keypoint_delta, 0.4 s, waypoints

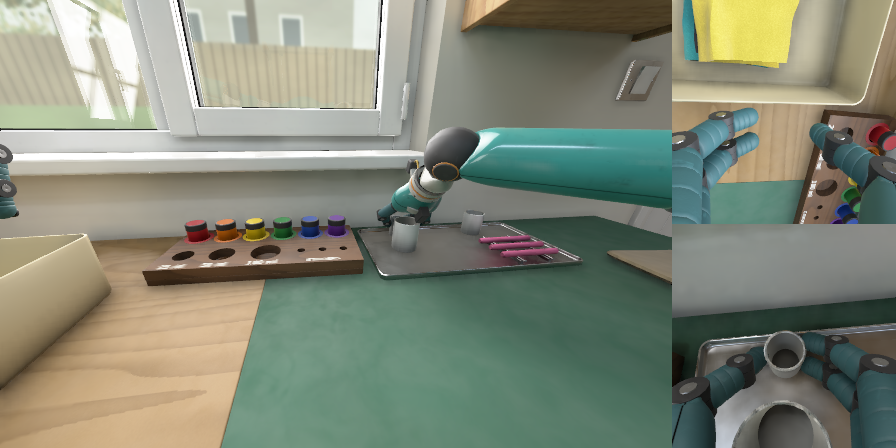R 145 192 489, -6 70 71, 100 1 8, 26, tips 0 -21 146, 12 22 147, -12 21 147. L -329 70 183, -3 98 17, -20 -18 96, 42, tips 0 30 145, 12 -29 147, -12 -29 147. Base. Head -12 22. Camera 234, 0 37 93, 100 0 0

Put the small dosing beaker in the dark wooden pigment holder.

R497440496514500500484499499t500507498i500496499m500494499 L500500500501501496499499504t500500500i500499500m500500500 B500500500 E500501
